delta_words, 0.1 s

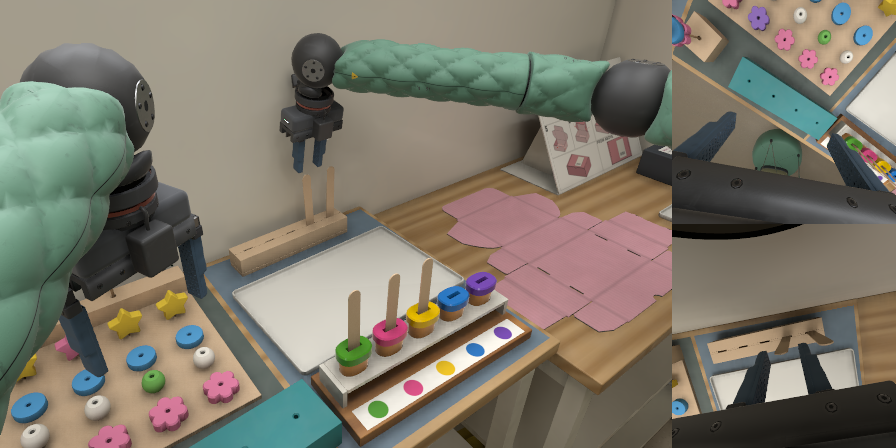R -59 418 886, -13 98 16, 80 0 60, 35. L -181 327 349, 0 100 0, 53 0 85, 110. Camera 601, -1 54 84, 100 1 0

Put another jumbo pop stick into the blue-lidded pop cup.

R left 1 down 6 near 1 L right 0 tipaway 0
